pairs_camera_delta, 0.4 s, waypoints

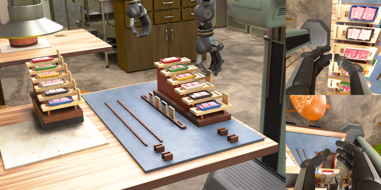R -8 -299 1879, 20 97 14, 80 -24 54, 15, tips 0 -17 145, 23 15 146, 0 15 146, -23 15 147. L 260 -94 1514, 14 91 38, -91 27 -32, 0, tips 0 10 144, 23 -16 147, 0 -8 146, -23 -16 147. Base. Camera 616, -5 -93 -35

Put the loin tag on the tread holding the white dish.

R: position x=+0 y=+0 z=+0 grip=+1 thumb thumb_x=+0 thumb_y=+0 thumb_z=+0 index index_x=+0 index_y=+0 index_z=+0 middle middle_x=+0 middle_y=+0 middle_z=+0 ring ring_x=+0 ring_y=+0 ring_z=+0 | L: position x=-1 y=+4 z=+1 rotation rx=+1.4 ry=+1.0 rz=-1.8 thumb thumb_x=+0 thumb_y=-8 thumb_z=-3 index index_x=+0 index_y=+0 index_z=+0 middle middle_x=+0 middle_y=+11 middle_z=-5 ring ring_x=+0 ring_y=+0 ring_z=+0 | base forward=+0 left=+0 turn_left=+0.0
